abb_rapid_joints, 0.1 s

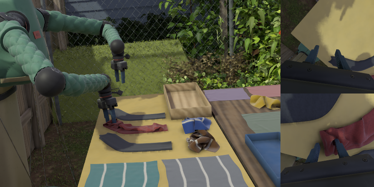R joints 59 53 -95 127 48 -84 35, 535 -212 20, 12 -12 -98, 70 -70 17, 46. L joints 71 52 -92 128 70 -84 118, 560 169 142, 0 1 -100, 64 -77 -1, 50. Torso joints 789. Base. Camera 821 -2072 679, -6 96 -27, 100 4 -8
T_ROB_R: MoveAbsJ [59.1,53.2,-95.5,126.7,47.6,-83.5,34.6], vmax, fine, tool0;
T_ROB_R: g_MoveTo 46.1;
T_ROB_L: MoveAbsJ [71.1,51.8,-92.2,128.3,69.9,-84.4,117.8], vmax, fine, tool0;
T_ROB_L: g_MoveTo 50.1;
Set_torso [788.6];
Set_base [0.0,0.0,0.0];

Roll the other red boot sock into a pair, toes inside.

T_ROB_R: MoveAbsJ [58.9,53.2,-95.5,126.5,47.4,-83.3,34.5], vmax, fine, tool0;
